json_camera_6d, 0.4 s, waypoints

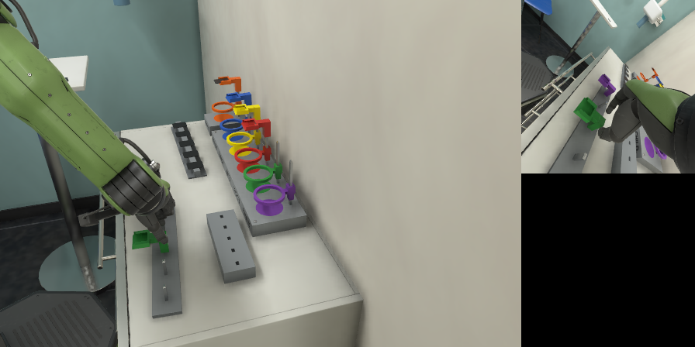R -188 106 826, 20 74 64, -26 -59 77, 19, tips 15 23 124, 16 71 125, 7 44 74, -10 40 66. Base. Camera 602, 0 -84 -54
{"arm": {"position": [-0.188, 0.106, 0.826], "rotation": [-0.946, 0.315, -0.074, -0.256, -0.590, 0.766], "gripper": 0.019, "thumb": [0.015, 0.023, 0.124], "index": [0.016, 0.071, 0.125], "middle": [0.007, 0.044, 0.074], "ring": [-0.010, 0.040, 0.066]}, "base": [0.000, 0.000, 0.000]}

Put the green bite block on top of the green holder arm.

{"arm": {"position": [-0.189, 0.123, 0.838], "rotation": [-0.936, 0.351, -0.011, -0.210, -0.534, 0.819], "gripper": 0.013, "thumb": [0.015, 0.027, 0.124], "index": [0.016, 0.065, 0.125], "middle": [0.007, 0.044, 0.074], "ring": [-0.010, 0.040, 0.066]}, "base": [0.000, 0.000, 0.000]}
